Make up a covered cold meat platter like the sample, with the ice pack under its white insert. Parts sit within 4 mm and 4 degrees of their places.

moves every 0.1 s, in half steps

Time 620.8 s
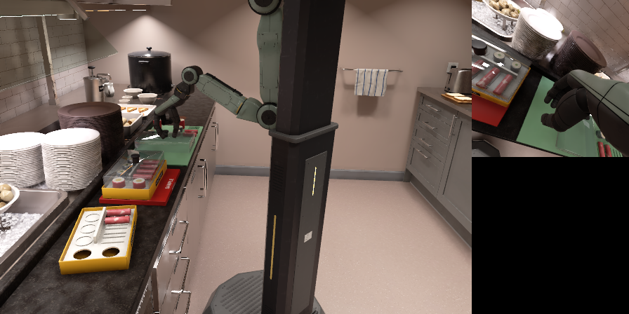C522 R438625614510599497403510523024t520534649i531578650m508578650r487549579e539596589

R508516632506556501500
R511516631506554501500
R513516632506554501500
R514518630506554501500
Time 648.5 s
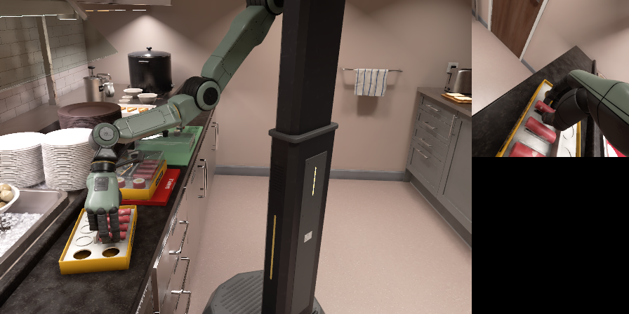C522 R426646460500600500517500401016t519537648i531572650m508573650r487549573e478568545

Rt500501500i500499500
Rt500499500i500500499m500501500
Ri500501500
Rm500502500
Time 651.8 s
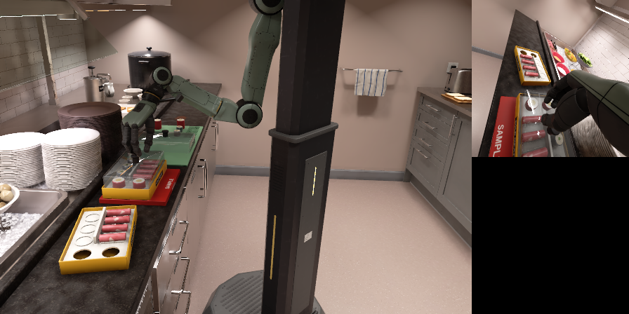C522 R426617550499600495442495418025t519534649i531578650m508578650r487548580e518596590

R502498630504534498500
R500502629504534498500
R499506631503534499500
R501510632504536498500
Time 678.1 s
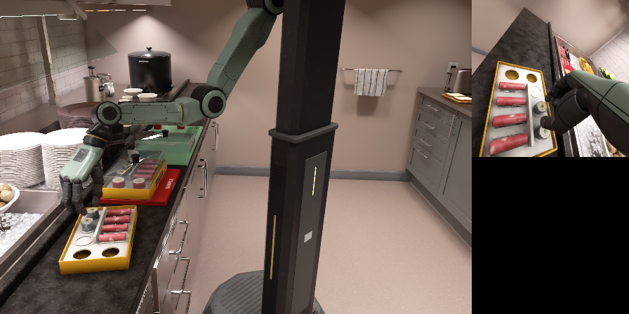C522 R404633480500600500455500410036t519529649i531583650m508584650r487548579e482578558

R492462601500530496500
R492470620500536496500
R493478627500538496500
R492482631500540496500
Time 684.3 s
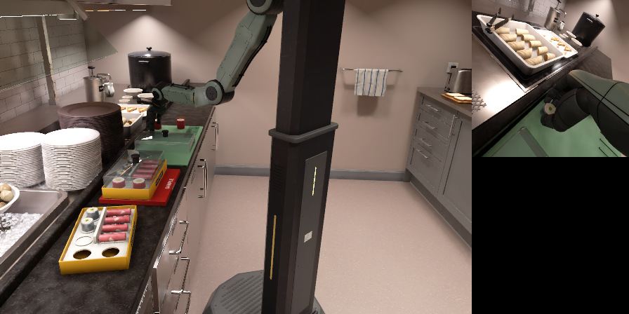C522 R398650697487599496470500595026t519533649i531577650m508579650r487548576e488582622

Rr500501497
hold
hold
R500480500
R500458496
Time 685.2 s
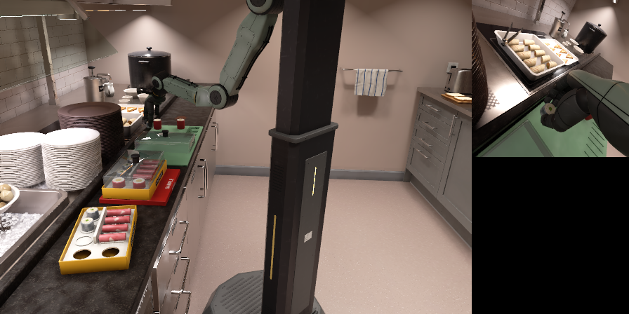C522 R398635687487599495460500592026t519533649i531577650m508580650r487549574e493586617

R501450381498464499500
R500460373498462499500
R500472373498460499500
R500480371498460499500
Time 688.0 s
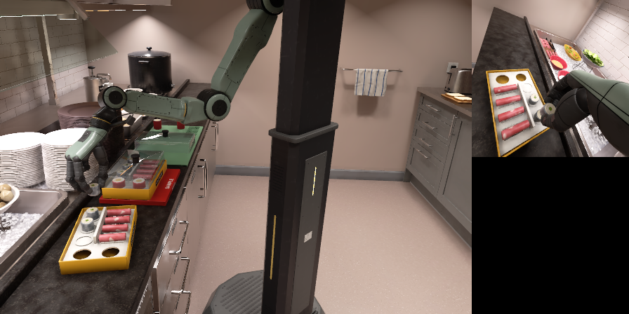C522 R404625487512599492439501421026t519533649i531577650m508579650r487549573e484581563

R510514389499470502500
R507514404499474502500
R505520419497478501500
R506528436497484501500
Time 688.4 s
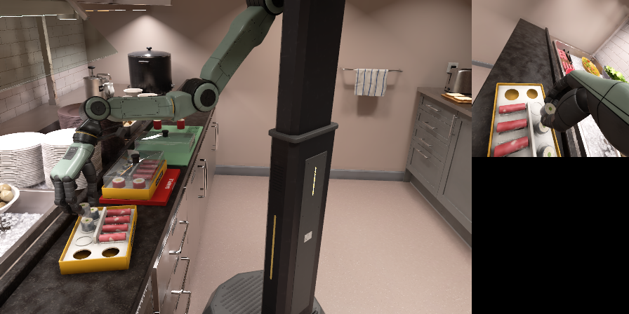C522 R406629465513599495456501410026t519533649i531577650m508579650r487549573e475569550

R506536452497488501500
R502540473
R501536491499498502500
R500522500
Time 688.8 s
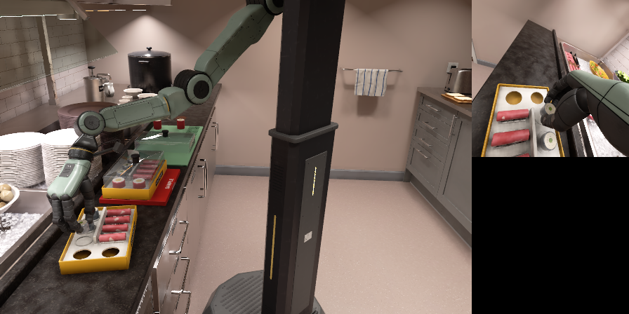C522 R407638458513599496462501408026t519533649i531577650m508579650r487549573e471562544

hold
hold
hold
hold
hold
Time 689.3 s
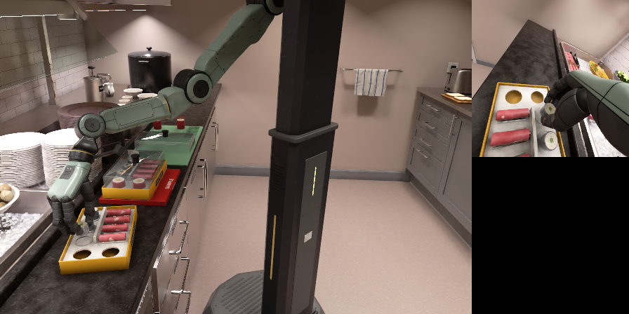C522 R406638458513599495462500408026t519533649i531577650m508579650r487549573e471562544

hold
R503500499
hold
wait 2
R500508500
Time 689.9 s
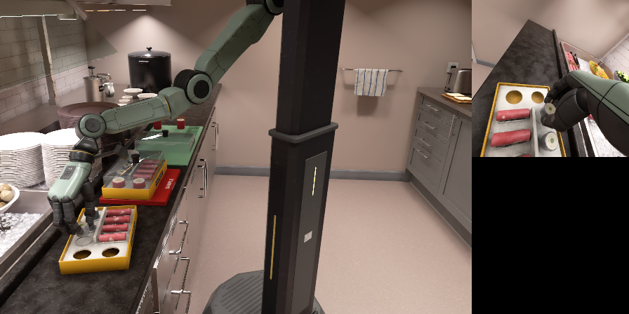C522 R407638458513599495462500408026t519533649i531577650m508579650r487549573e471563544

R503516499
R503518499
R500518500
R500516500
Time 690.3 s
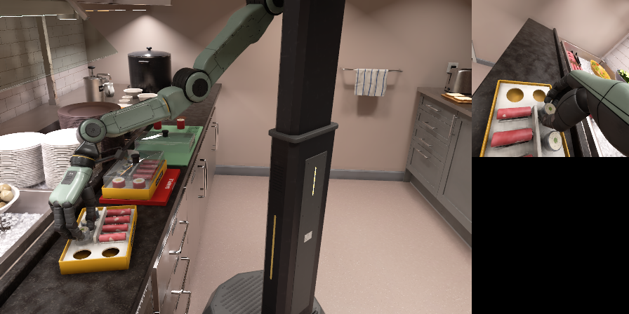C522 R407642458513599495462501408026t519533649i531577650m508579650r487549573e470561543

R500512500
R500506500
hold
hold
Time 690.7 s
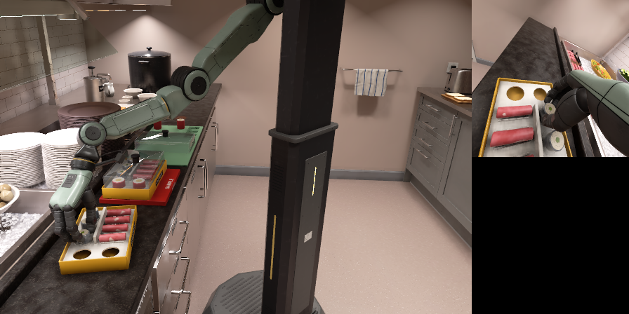C522 R407644458513599495462500408026t519533649i531577650m508579650r487549573e470560542

Rt501504499i500499500
Rt500501500m500499500
Rt500499500i500501500m500501500
hold
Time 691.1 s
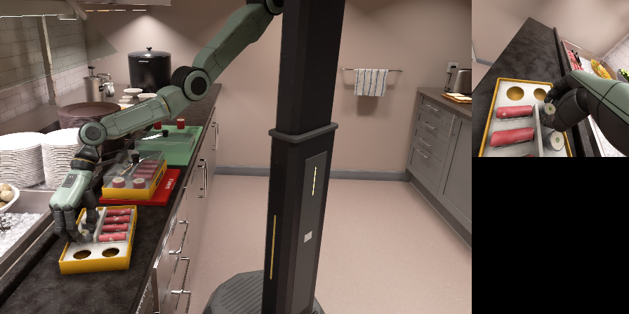C522 R407644458513599495462500408028t520532649i531577650m508580650r487549573e470560542

Rt500499500i500501500m500501500
Rt500499500i500501500m500501500
Rt500497500i500503500m500504500
Rt500496500i500504500m500505500
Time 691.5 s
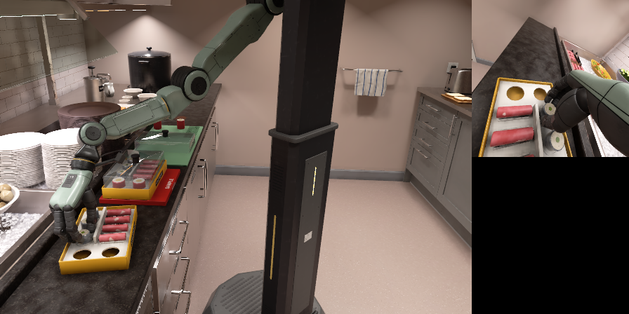C522 R407644458513599495462500408033t519529649i531580650m508583650r487549573e470560542

Ri500505500m500503500r500500501
R500500500t500499500m500500499r500499504
Rm500499500r500499505
Rt500501500m500499500r500499504
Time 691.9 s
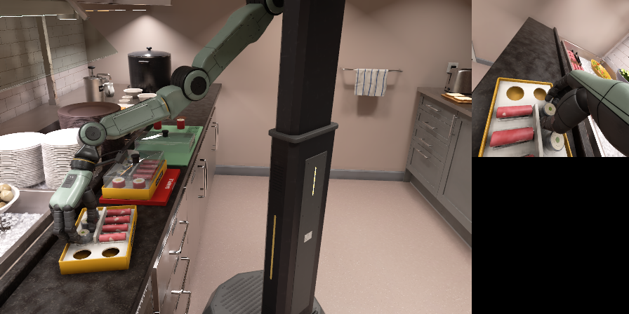C522 R407644458513599495462500408037t519527649i531584650m508584650r487548577e469560542

Rr500500503
hold
hold
R500482500r500500501
R501462503
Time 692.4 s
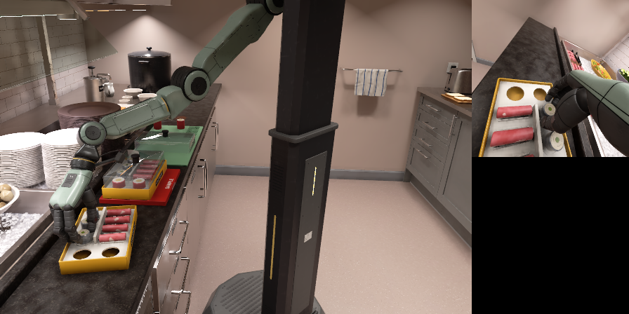C522 R407643458513599495462500408037t519528649i531584650m508584650r487548579e470560543

R502456515500502500500
R502458532500506500500
R502464550501510498500
R501472567501512498500
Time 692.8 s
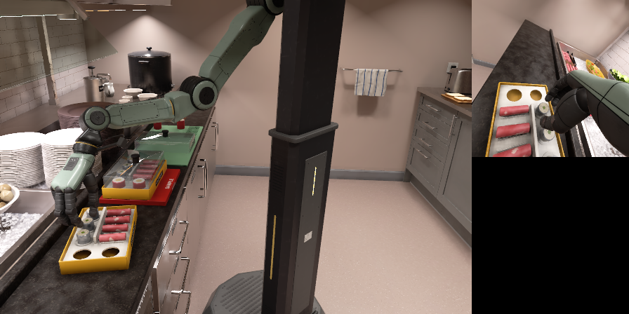C522 R407633464512599495458500409037t519528649i531584650m508584650r487548580e476570550

R502478577501514498500
R502480588501516498500
R503482603502520497500
R504482613504522498500
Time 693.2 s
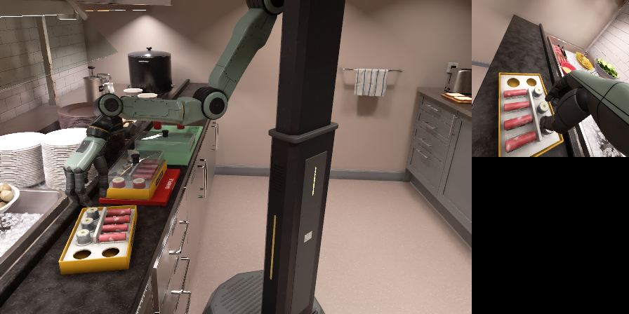C522 R408628484512599493446501416037t519528649i531584650m508584650r487548580e485581563

R505482623504524498500
R504482627504526498500
R506480628504526498500
R505478630505526496500
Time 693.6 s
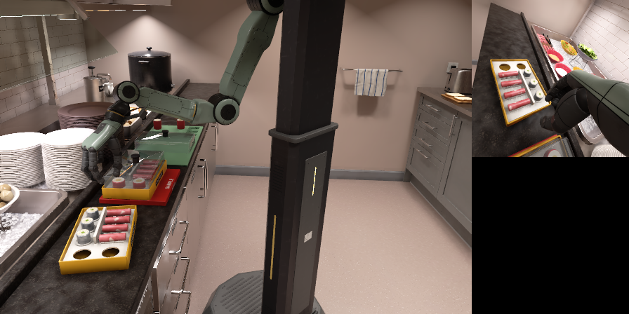C522 R409624511511599492431502428037t519528649i531584650m508584650r487548580e495589576

R506480628505528496500
R508480629504528498500
R508482629504528498500
R508486629506528499500
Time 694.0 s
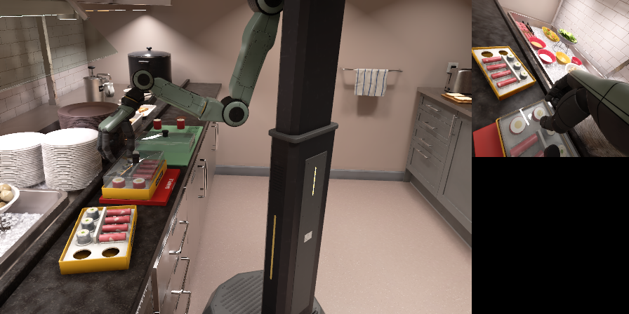C522 R411619539511599491417504444037t519528649i531584650m508584650r487548580e504593585

R509492630506528499500
R509496630504528498500
R509500630504530500500
R509506630504530500500
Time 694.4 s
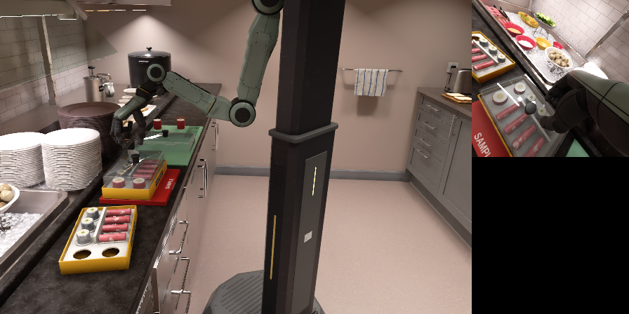C522 R413618568509599491407505464037t519528649i531584650m508584650r487548580e512595591

R511512631506530499500
R511514631506530499500
R511516631504530500500
R509518630504530500500
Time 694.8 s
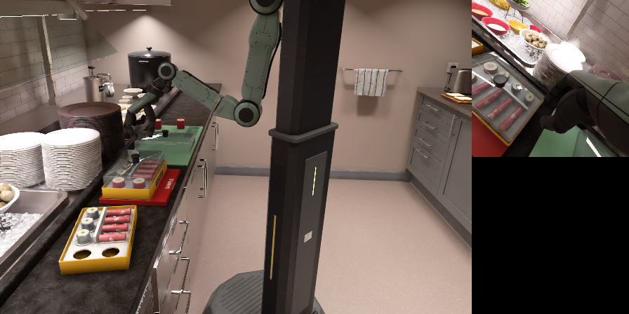C522 R415620597507599491401506486037t519528649i531584650m508584650r487548580e518596595

R512520629504530500500
R512518629506530501500
R512518629506530501500
R511518631506530499500
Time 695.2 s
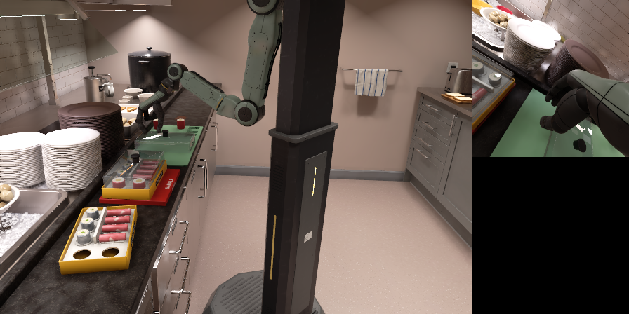C522 R418624625504600492400505509037t519528649i531584650m508584650r487548580e519596597

R514516630506530499500
R514514630506530501500
R514514630506530501500
R514514630504530500500
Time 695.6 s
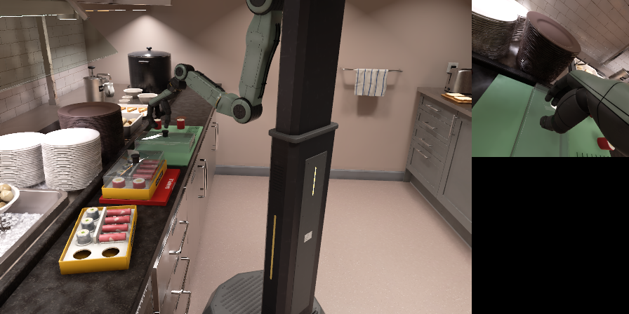C522 R421627653502600494405504531037t519528649i531584650m508584650r487548580e516595603

R515514632504530500500
R515514632506528499500
R514514630507528500500
R514514630506530501500
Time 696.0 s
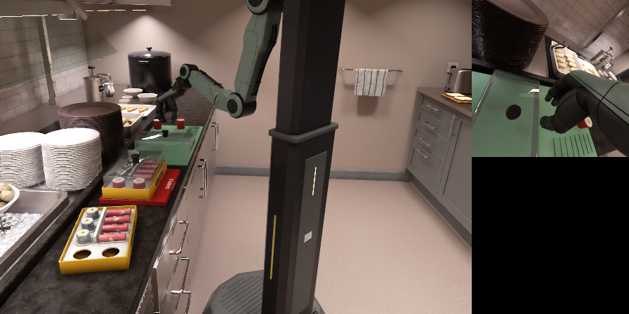C522 R424630682501600495414503551037t519528649i531584650m508584650r487548580e510592613

R517516630504530500500
R517514630504528500500
R518514628506528501500
R517514621506526501500
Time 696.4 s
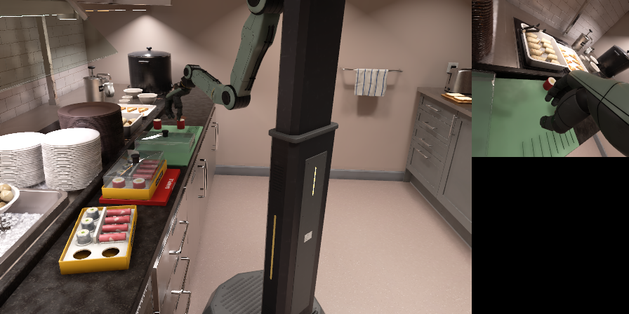C522 R428633710500600497427502568037t519528649i531584650m508584650r487548580e505587626

R515514605504524500500
R511510584506520499500
R507506561504514500500
R504504535504508500500
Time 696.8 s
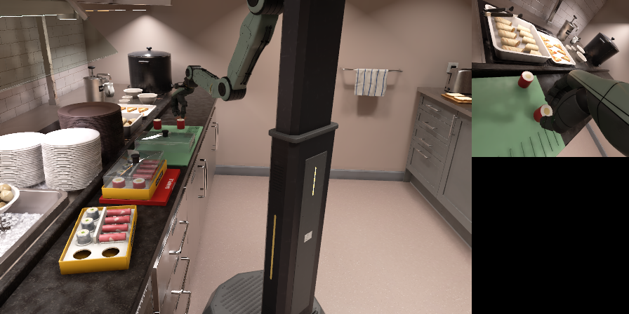C522 R430635729500600499438501578037t519528649i531584650m508584650r487548580e501581637

R502502515
hold
hold
hold
hold
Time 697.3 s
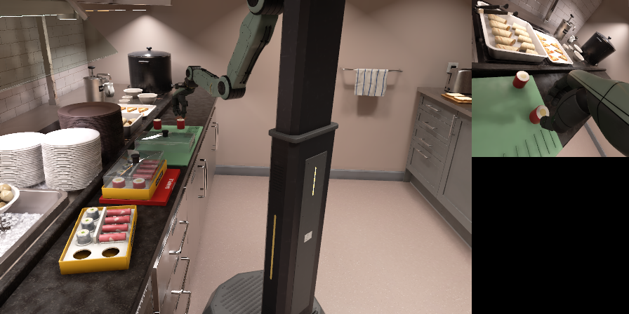C522 R431636731500600500439499579037t519528649i531584650m508584650r487548580e500581638

R500514500t500498500i500502500m500502500
R500526500t500495500i500505500m500505500
R499532502m500505500
R499532502
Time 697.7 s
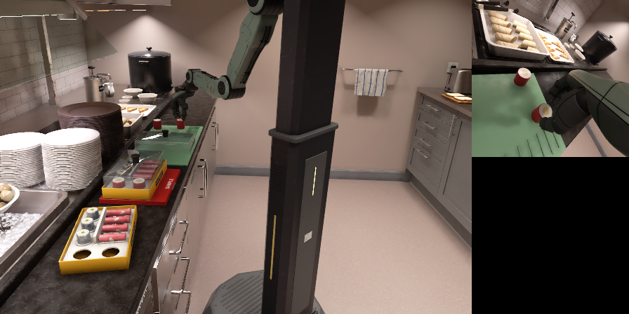C522 R430640731500600500439500579044t519524649i531588650m508588650r487548580e500580638

R500526500
R500518500
R500510500498500499500
hold
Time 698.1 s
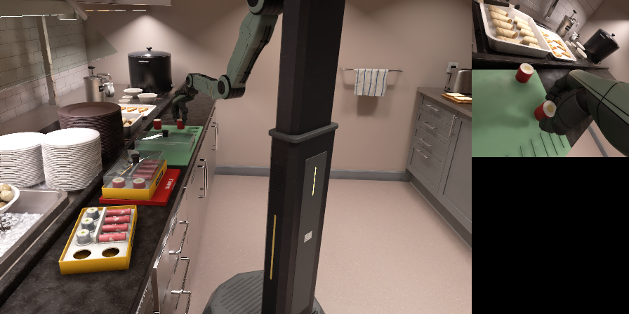C522 R430645731500600500439500579046t519523649i531589650m508589650r487548580e500580638

hold
Rt500505500i500497500m500498500
Rt500508500i500494500m500495500
Ri500494500m500495500
Rt500501500i500494500m500495500
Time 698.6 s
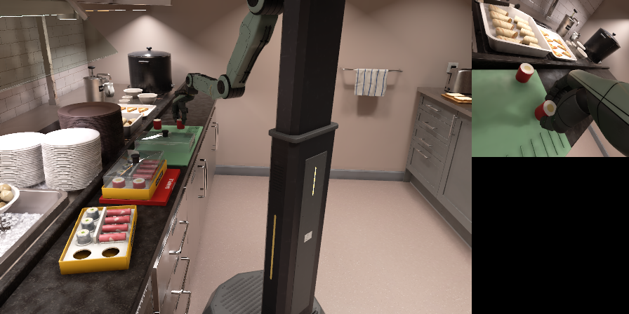C522 R430645731500600500439501579037t519529649i531585650m508585650r487548580e500580639

Rt500502499i500498499m500499499
Rt501507498i499497499m500498499r500500499
Rt501511498r500500496
Rt501509498i499496499m500498499
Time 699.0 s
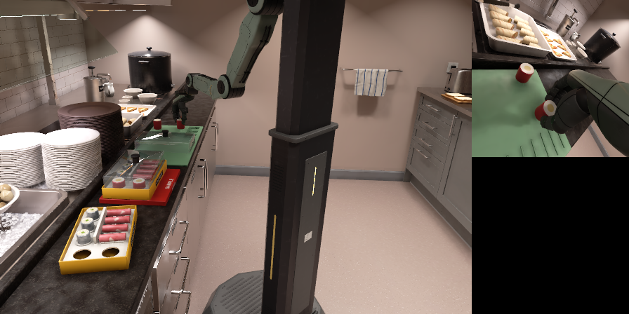C522 R430645731500600500439501579036t519530649i531584650m508585650r487548577e500580639

Rm500497499r500500496
Rt501507499r500500497
Rr500500497
R500496500r500500497
